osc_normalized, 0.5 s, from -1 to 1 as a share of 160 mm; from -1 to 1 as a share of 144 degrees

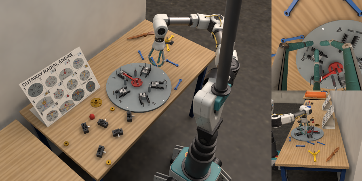R 515 -253 85, 0 1 -100, -24 97 1, 22, tips 0 -18 199, 15 9 198, -15 9 198. Base. Camera -163 893 1346, 39 -52 -76, -80 -59 -1

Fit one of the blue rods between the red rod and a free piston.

[-0.157, -0.655, -0.210, -0.002, -0.003, -0.076, 0.69, 0.000, -0.004, -0.001, 0.004, -0.002, 0.003, -0.001, 0.000, 0.003, 0.000, 0.000, 0.000]
